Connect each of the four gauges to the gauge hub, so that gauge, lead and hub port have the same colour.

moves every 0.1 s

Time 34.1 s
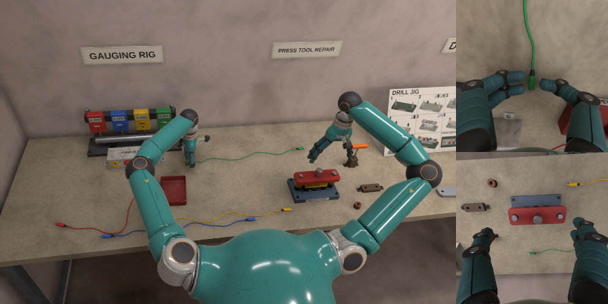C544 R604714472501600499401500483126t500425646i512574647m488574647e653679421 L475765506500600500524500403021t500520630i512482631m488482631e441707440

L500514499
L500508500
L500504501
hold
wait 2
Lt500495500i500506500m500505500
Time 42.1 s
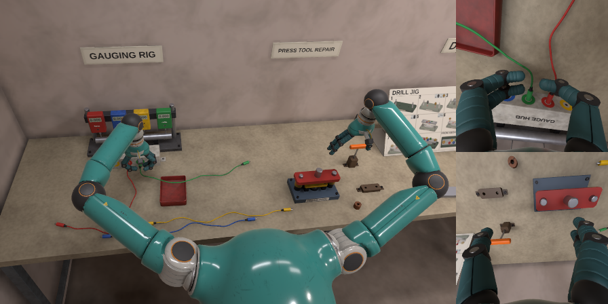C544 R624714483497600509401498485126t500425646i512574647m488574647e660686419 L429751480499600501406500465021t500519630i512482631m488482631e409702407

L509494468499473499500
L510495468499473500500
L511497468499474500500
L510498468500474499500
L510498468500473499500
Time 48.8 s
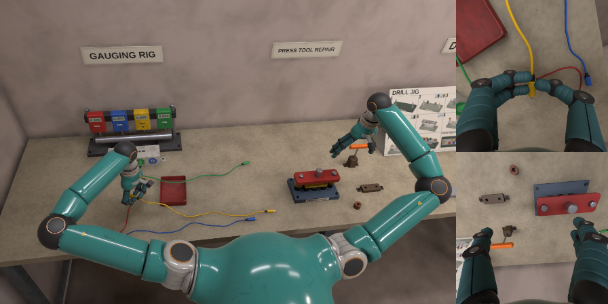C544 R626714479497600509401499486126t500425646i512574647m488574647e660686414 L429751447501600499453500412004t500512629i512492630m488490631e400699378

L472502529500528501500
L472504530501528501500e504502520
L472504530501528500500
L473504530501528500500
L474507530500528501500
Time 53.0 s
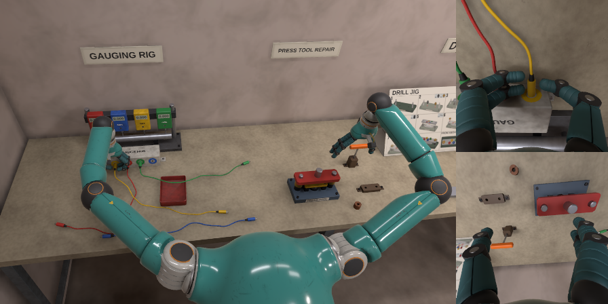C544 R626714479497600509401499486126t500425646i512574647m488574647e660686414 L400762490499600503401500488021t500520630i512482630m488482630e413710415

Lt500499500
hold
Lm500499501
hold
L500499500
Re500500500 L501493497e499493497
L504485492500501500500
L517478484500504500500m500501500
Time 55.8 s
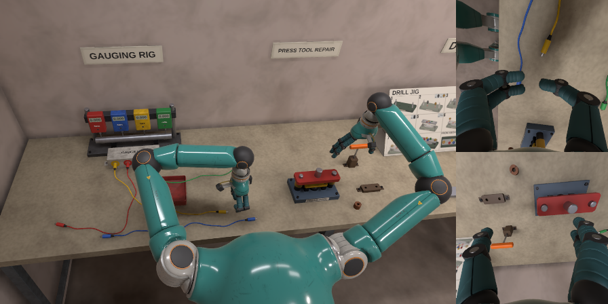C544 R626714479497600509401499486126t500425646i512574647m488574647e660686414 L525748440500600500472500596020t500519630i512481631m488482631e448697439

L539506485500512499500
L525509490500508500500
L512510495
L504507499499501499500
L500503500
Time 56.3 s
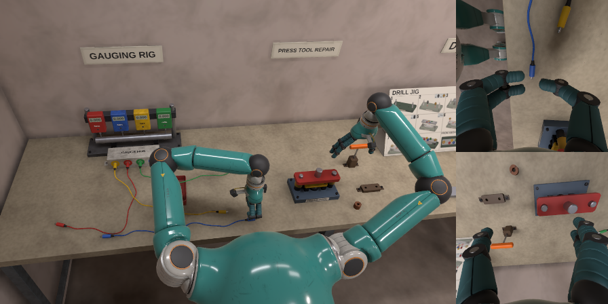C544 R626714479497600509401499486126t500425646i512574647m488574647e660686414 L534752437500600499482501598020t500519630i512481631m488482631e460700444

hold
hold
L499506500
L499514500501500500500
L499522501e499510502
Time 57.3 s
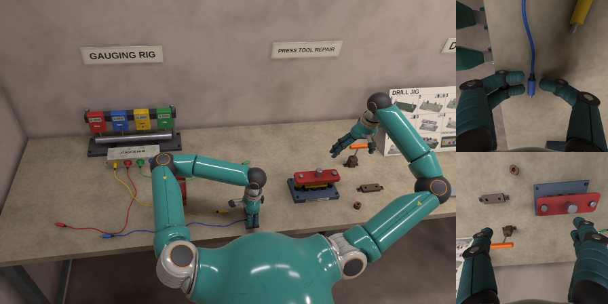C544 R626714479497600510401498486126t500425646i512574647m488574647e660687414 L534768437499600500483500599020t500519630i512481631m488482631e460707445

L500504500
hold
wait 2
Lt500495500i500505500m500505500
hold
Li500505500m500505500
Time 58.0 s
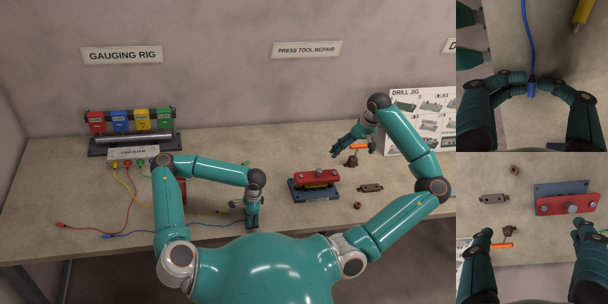C544 R626714479497600509401499486126t500425646i512574647m488574647e660687414 L534768437500600500483500599013t500515630i512485631m488486631e460708445

Lt500497500i500505500m500505500
Lt500497500i500505500m500505500
Lt500501500i500505500m500500499
Li500505499m500499499
Lt500499499i500501499m500502499
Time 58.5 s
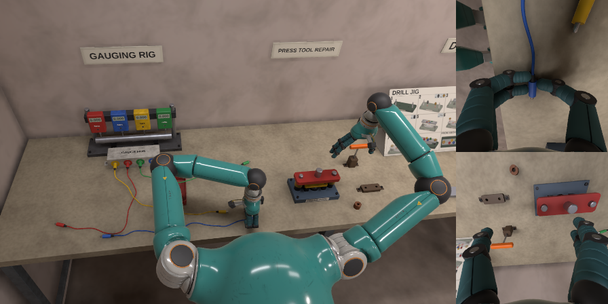C544 R626714479497600509401499486126t500425646i512574647m488574647e660687414 L534768437500600500483500599009t500515630i512491631m488488631e459708445

Lt500495498i500501499m500504499
Lt500493496i500501498m500506498
Li500503498
Li500504498m500505498
hold
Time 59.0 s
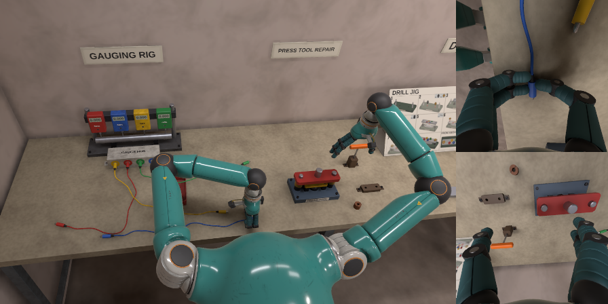C544 R626714479497600509401499486126t500425646i512574647m488574647e660687414 L534768437500600500483500599006t500513629i512491630m488489631e459708445

hold
L499494501t500491495i500507496m500509496
L496486502500498500500t500484490i500513493m500514492
L491477504500494500500t500481487i500515491m500517490
L484470507500490500500i500515491
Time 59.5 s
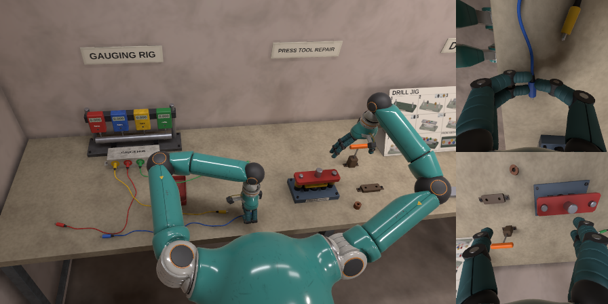C544 R626714479497600509401499486126t500425646i512574647m488574647e660687414 L531761438500600500477500597004t500512629i512492630m488490630e457705444

L472471513500485500500m500517490
L460477519500481500500
L453484522500478500500t500481486i500515490e453492479
L450490523500478500500e455494476
L449495524499478500500e458499475
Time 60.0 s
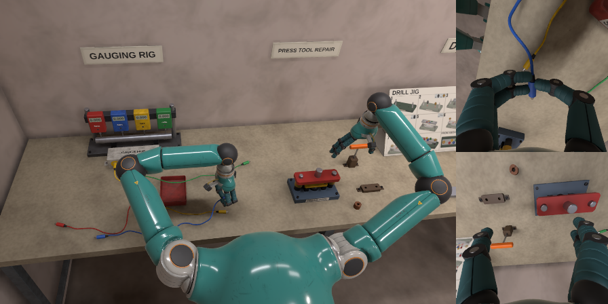C544 R626714479497600510401498486126t500425646i512574647m488574647e660686414 L507751449500600500442500582004t500512629i512492630m488490631e436699434

L449499525499478500500e462501474
L449501525500477501500
L448501524500477501500
L449502524500478500500
L449503524500478500500
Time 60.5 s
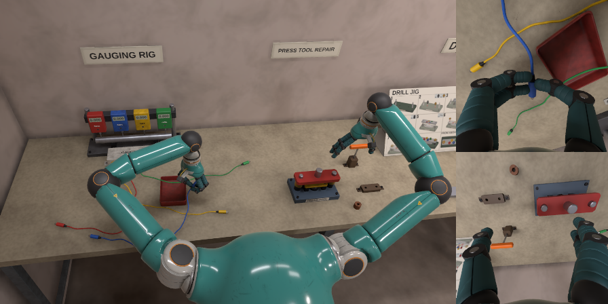C544 R626714479497600510401498486126t500425646i512574647m488574647e660687414 L478751462501600499413501550004t500512629i512492630m488490631e419701419

L449504525500478501500
L449504526500478501500
L450505526500478500500e490500487
L452506527501478500500
L456508528501479501500
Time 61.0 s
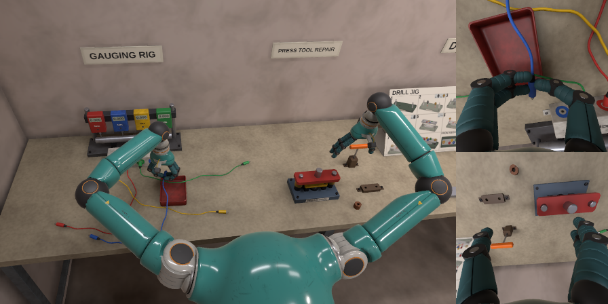C544 R626714479497600510401499486126t500425646i512574647m488574647e660686414 L450754475501600499400501510004t500512629i512492630m488490631e412702411

L461512527500481501500
L471514526500486501500
L481515523500491501500
L491513518
L497509512501499500500
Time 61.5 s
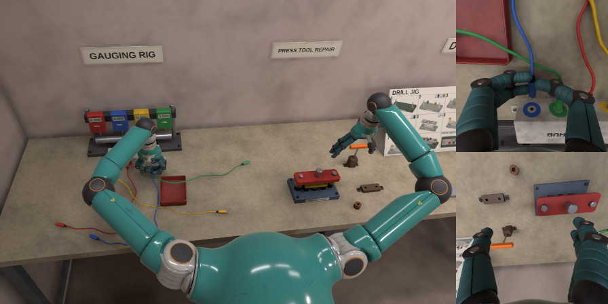C544 R626714479497600509401499486126t500425646i512574647m488574647e660686414 L438762487501600498400500490004t500512629i512492630m488490631e415707416

L500505505
hold
hold
L500500500
L500500501
L500500504501500501500
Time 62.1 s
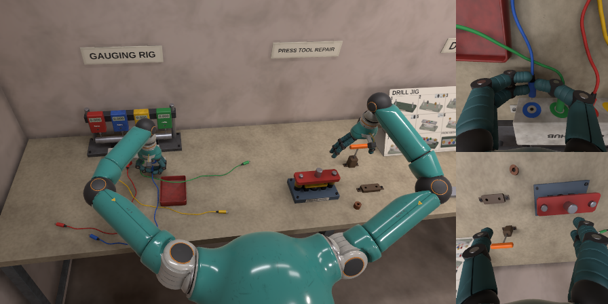C544 R626714479497600509401499486126t500425646i512574647m488574647e660686414 L438762488501600499400501490004t500512629i512492630m488490631e415708417

L500499507502500501500
L499499510
L499499511501499500500
L499499510
L499499510
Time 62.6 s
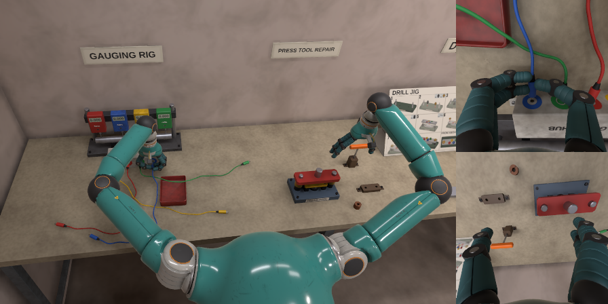C544 R626714479497600509401499486126t500425646i512574647m488574647e660686414 L438762493500600501401500489004t500512629i512492630m488490631e418708420

L499500509
L499500509
L498500510
L498500511
hold
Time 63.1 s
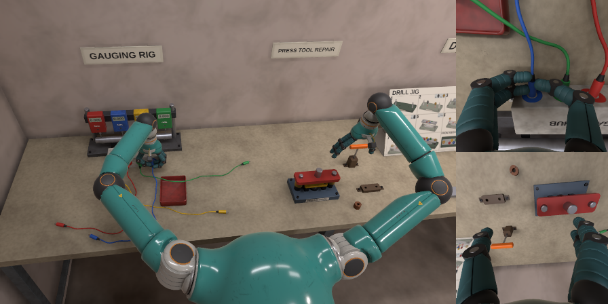C544 R626713479497599510401499486126t500425646i512574647m488574647e660686414 L437762496500600500401500490004t500512629i512492630m488490631e420709423

hold
hold
L499500504
L499500501e498496498
L500500500
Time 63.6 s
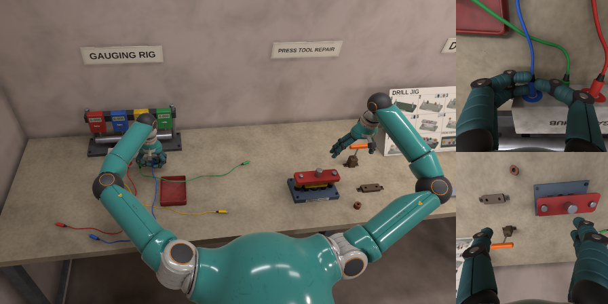C544 R626714479497600510401499486126t500425646i512574647m488574647e660686414 L437762496500600501401500489004t500512629i512492630m488490631e420708423

L500500499
L500500499
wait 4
Lt500487491i500510494m500512493
Lt500498497i500499498m500501497
Lt500506501i500491501m500493500
Lt500508501i500490501m500492500
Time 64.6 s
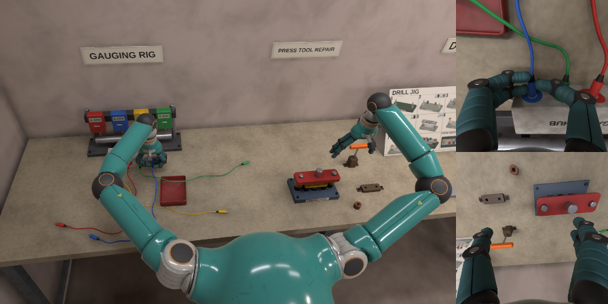C544 R626714479497600509401499486126t500425646i512574647m488574647e660686414 L437762496500600501401500489010t500515629i512488630m488487630e420708422

Lt500508501i500490501m500492500
Lt500504500i500496500m500496500
Lm500499500
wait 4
L499500500
L500494497
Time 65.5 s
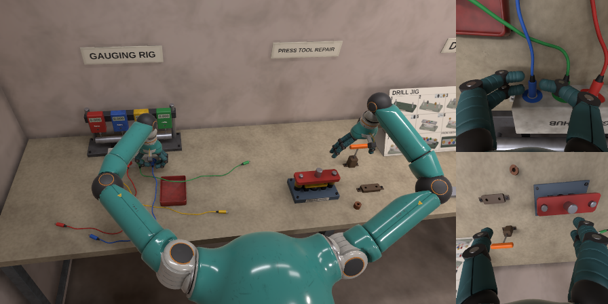C544 R626714479497600509401499486126t500425646i512574647m488574647e660686414 L437762495499600501401500489021t500519629i512482630m488482631e419708422

L500487492
L496481481500498500500t500499500
L491479469500495500500t500499500
L484481459500489499500
L479486452499483499500
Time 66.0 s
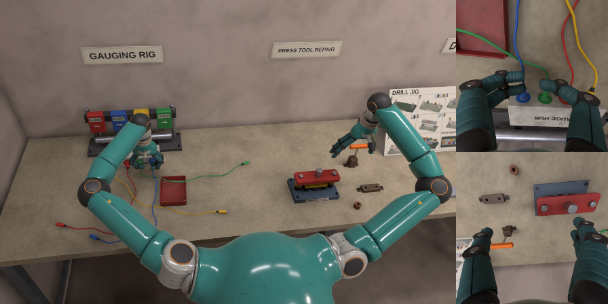C544 R626714479497600509401498486126t500425646i512574647m488574647e660686414 L433753482499600502402500480021t500519630i512482630m488482631e411703410

L476491450499481499500
L475494450499481499500
L475496450499481500500
L475497450499481500500
L474498450499481499500
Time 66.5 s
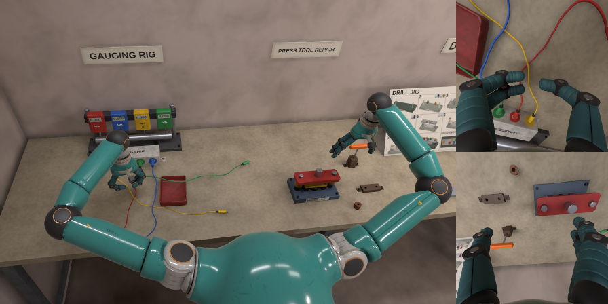C544 R626714479497600509401498486126t500425646i512574647m488574647e660686414 L421749454499600501415500447020t500519630i512482630m488482631e401699382

L474499450499481499500
L474499450500481500500
L474500450499481500500e503496446
L475501451499482499500e506500449
L476502455500483499500
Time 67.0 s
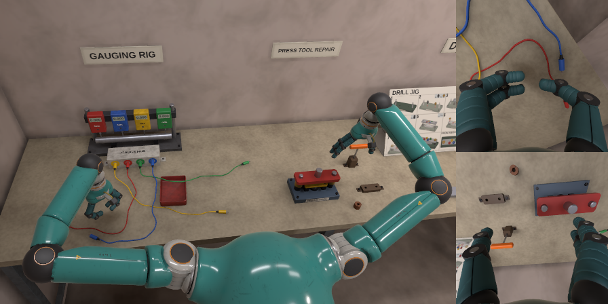C544 R626714479497600509401498486126t500425646i512574647m488574647e660687414 L407749426500600501440501420020t500519630i512482630m488482631e402696351

L479504461499485500500
L484506469499489500500
L490509481499493500500
L495510492
L498506498500499500500
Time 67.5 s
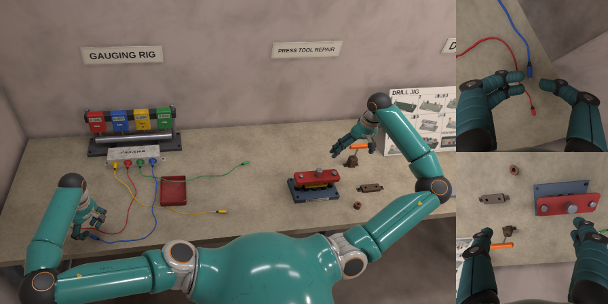C544 R626714479497600509401498486126t500425646i512574647m488574647e660686414 L400753412500600500455500410020t500519630i512482630m488482631e407695337

hold
L500500500
hold
L500501501
L501506502500499500500
L502513503500498500500
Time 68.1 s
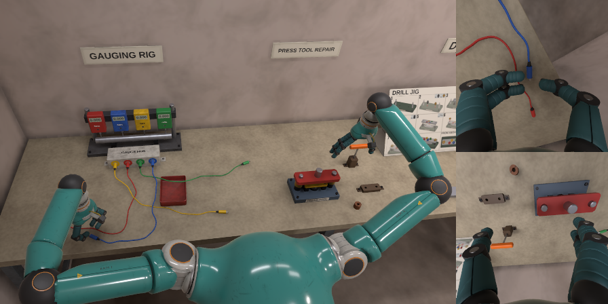C544 R626714479497600509401499486126t500425646i512574647m488574647e660686414 L400754412500600500456500410020t500519630i512482630m488482631e407695337

L502521503499496500500
L502526503499495500500
L501524502500497500500
L500519501
L500514500500499500500
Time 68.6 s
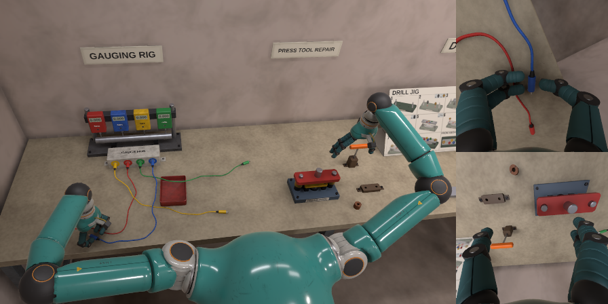C544 R626714479497600509401499486126t500425646i512574647m488574647e660686414 L401766413500600500461500408020t500519630i512482630m488482631e406694340

L500509500
Le499504499
hold
hold
hold
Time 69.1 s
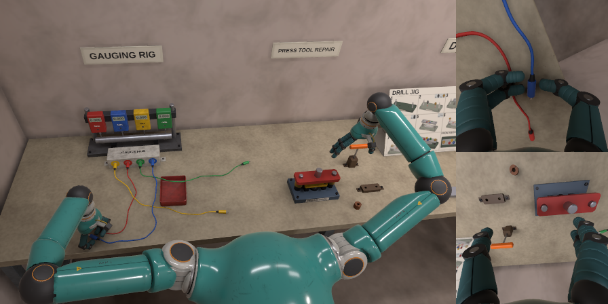C544 R626714479497600509401499486126t500425646i512574647m488574647e660687414 L401768413500600499462500408020t500519630i512482630m488482631e406695340

L500500500t500496500i500504500m500504500
Lt500495500i500505500m500505500
Li500505500m500505500
Lt500497500i500505500m500505500
Lt500497500i500505500m500505500
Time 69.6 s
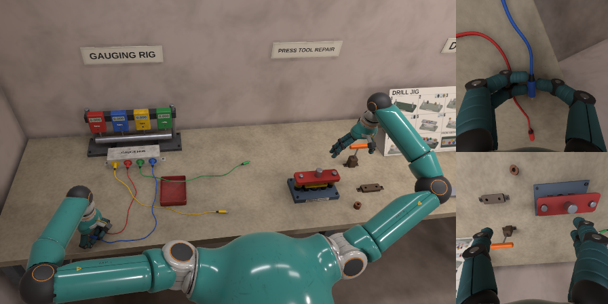C544 R626714479497600509401499486126t500425646i512574647m488574647e660687414 L401768413500600499462500408010t500514630i512488630m488487631e406695340

Lt500497500i500505500m500505500
Lt500502500i500505500m500499500
Lt500499498i500501499m500501498
Lt500496497i500503498m500504498
Lt500493496i500503497m500506497
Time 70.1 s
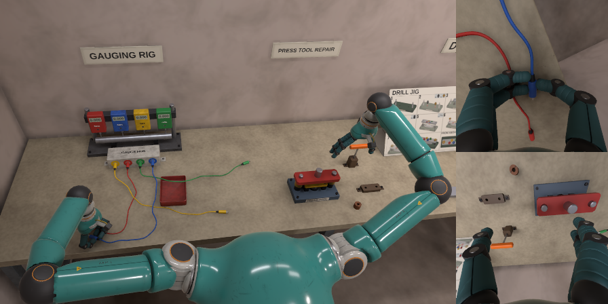C544 R626714479497600509401499486126t500425646i512574647m488574647e660687414 L401768413500600499462500407007t500514629i512490630m488489630e406695340

Lt500494497
Lm500505498
hold
hold
L500494500t500490495i500507497m500509496
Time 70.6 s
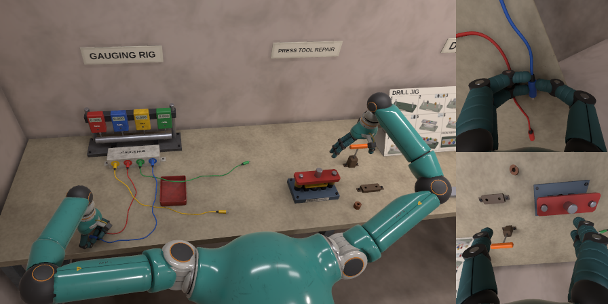C544 R626714479497600509401499486126t500425646i512574647m488574647e660687414 L401768413500600499462499408006t500513629i512490630m488489631e406695340

L500487500t500484490i500512493m500514492
L500476500500503500500t500481487i500515491m500516490
L500465500500506500500i500515491m500517490
L501453501500509500500i500515491
L502445502500511500500e498502503
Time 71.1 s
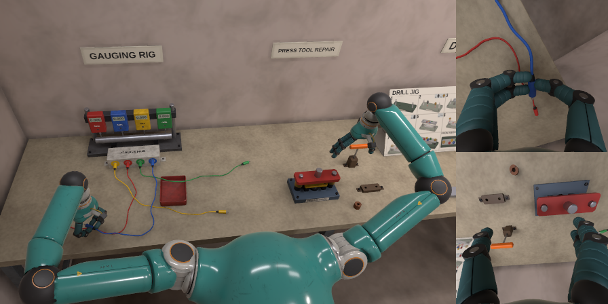C544 R626714479497600509401499486126t500425646i512574647m488574647e660687414 L401749413500600500453500412004t500512629i512491630m488490630e407694339

L503443504500512500500e495503511
L504444507500513500500e493501520
L508454513499511500500
L510467517499509500500
L509482516499506500500
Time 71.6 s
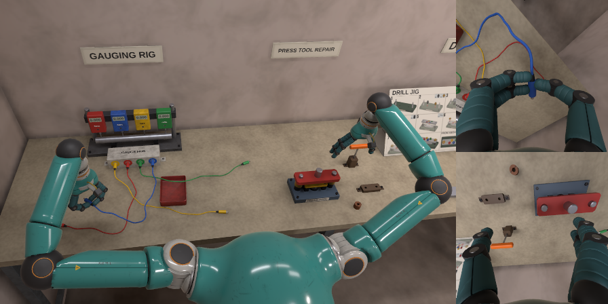C544 R626714479497600509401499486126t500425646i512574647m488574647e660686414 L404724420500600500436500423004t500512629i512492630m488490631e403695349

L507493512500503500500
L504498506
L501500502
hold
hold
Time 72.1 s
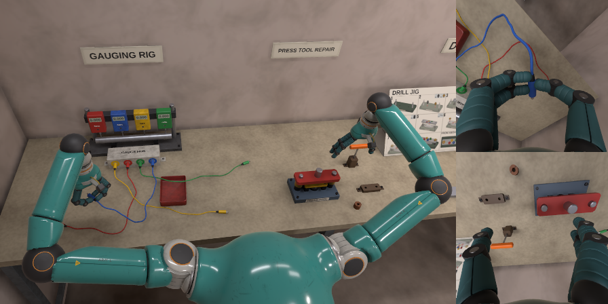C544 R626714479497600509401499486126t500425646i512574647m488574647e660686414 L406724422500600500435500424004t500512629i512492630m488490631e402695353

hold
hold
B502501500
B508506500
B517514500
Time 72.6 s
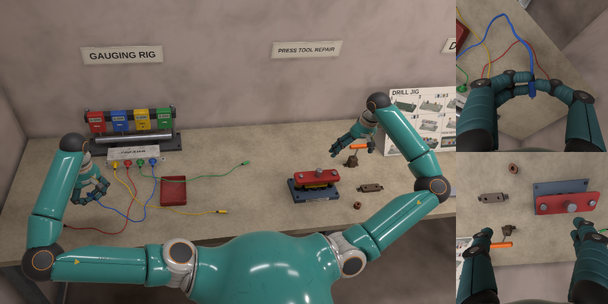C544 R624714481497599510401498486126t500425646i512574647m488574647e659686415 L404723423500600500435500424004t500512629i512492630m488490631e401695355

B527522500
B534528500
B537530501
B537530501
B534527500
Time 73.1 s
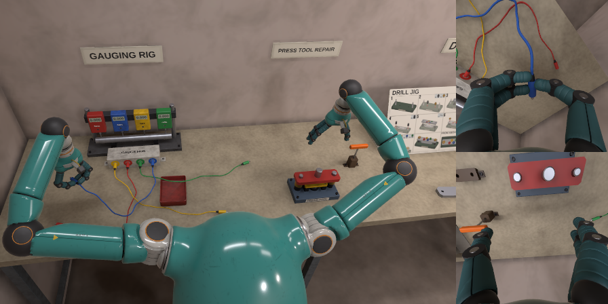C544 R605714498497600509401499486126t500425646i512574647m488574647e641686431 L385724440500600500435500424004t500512629i512492630m488490631e384695370

B528522500
B520516500
B509508500
hold
hold
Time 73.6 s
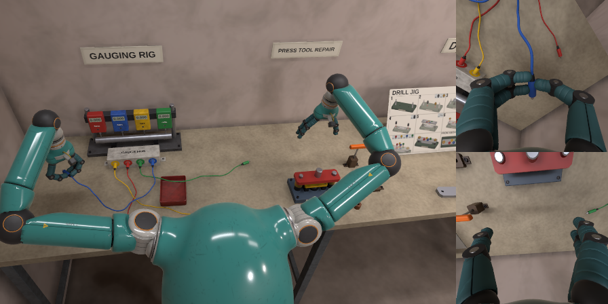C544 R598714503497600509401499486126t500425646i512574647m488574647e632686438 L378724446500600500435500424004t500512629i512492630m488490631e375695378

hold
hold
hold
hold
hold
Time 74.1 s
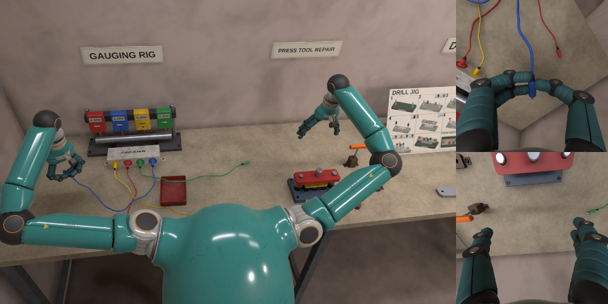C544 R599714503497600509401499486126t500425646i512574647m488574647e633686438 L379724446500600500435500424004t500512629i512492630m488490631e375695377

hold
hold
hold
L501500501500502500500
L503500505500504500500
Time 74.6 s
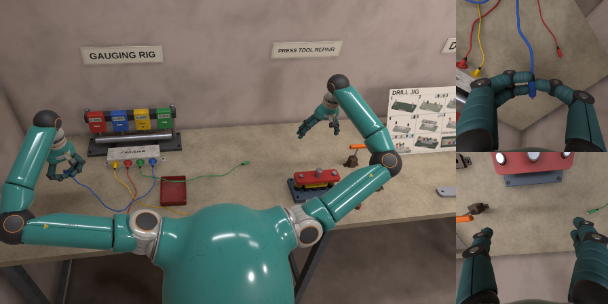C544 R598714503497600509401499486126t500425646i512574647m488574647e633686438 L379724446500600500433500426004t500512629i512492630m488490631e375695378

L509501518500508500500
L516502532499512500500
L523504544499515500500
L527504551500518500500
L529505555501520500500
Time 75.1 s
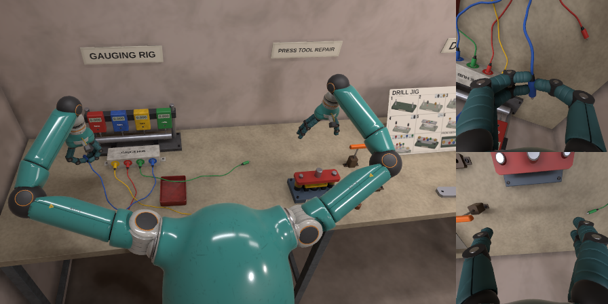C544 R598714504497600509401499486126t500425646i512574647m488574647e633686438 L389725468500600499416499446004t500512629i512492630m488490631e374696398

L529506556501520500500
L527508556500519500500e516505556
L526509556500520500500e521503554
L523511552501519500500
L518514546501517500500
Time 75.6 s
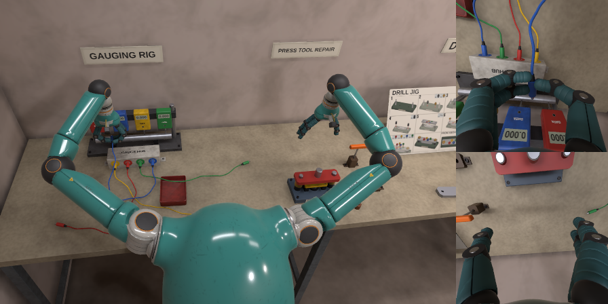C544 R598714504497600509401499486126t500425646i512574647m488574647e633686438 L403731498500600498402500480004t500512629i512492630m488490631e382698429

L510517537501512500500
L504518529501507500500
L500515520501503500500
L499510511
L499504505
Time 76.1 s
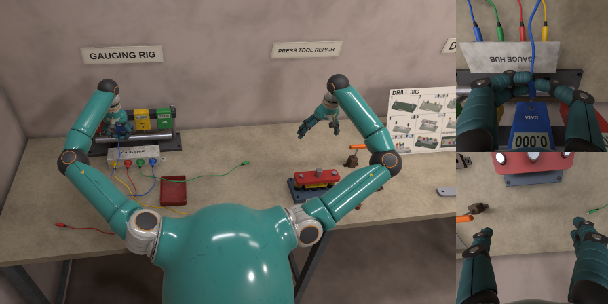C544 R598714504497600509401499486126t500425646i512574647m488574647e633686438 L404738510500600499401500490004t500512629i512492630m488490631e389702441

L500501501
hold
hold
L500499503500501500500
L500499507
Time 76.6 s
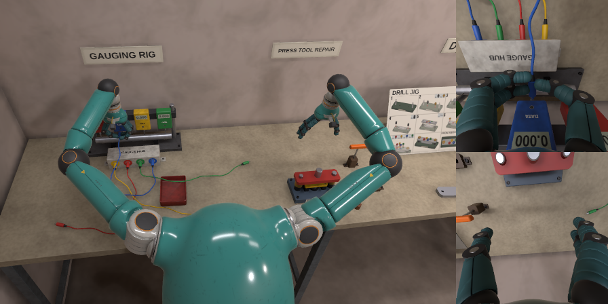C544 R598714503497600509401499486126t500425646i512574647m488574647e633686438 L404738511500600499400500491004t500512629i512492630m488490631e389702441

L500499509501501501500
L499499510
L499499510
L499500509
L499500509
